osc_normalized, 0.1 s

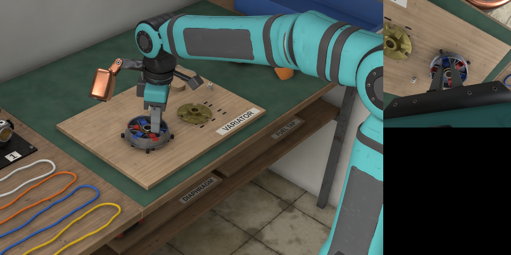R 579 -58 53, 0 0 -100, -56 83 0, 17. Camera -175 846 893, 48 -66 -58, -78 -63 7

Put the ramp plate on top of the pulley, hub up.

[0.001, -0.013, 0.039, 0.002, -0.010, 0.000, 0.17]
